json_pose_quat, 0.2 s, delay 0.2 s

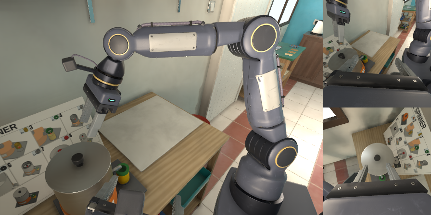R 567 -28 362, 31 37 -88, 77 -63 0, 55. L 363 104 368, 12 -88 -47, -99 -6 -14, 110. Base. Camera 303 266 689, 19 -79 -59, -96 -27 5
{"right": {"position": [0.567, -0.028, 0.362], "rotation": [0.104, -0.876, -0.415, -0.224], "gripper": 0.055}, "left": {"position": [0.363, 0.104, 0.368], "rotation": [0.307, 0.599, -0.612, 0.416], "gripper": 0.110}, "base": [0.000, 0.000, 0.000]}

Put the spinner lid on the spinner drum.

{"done": true}
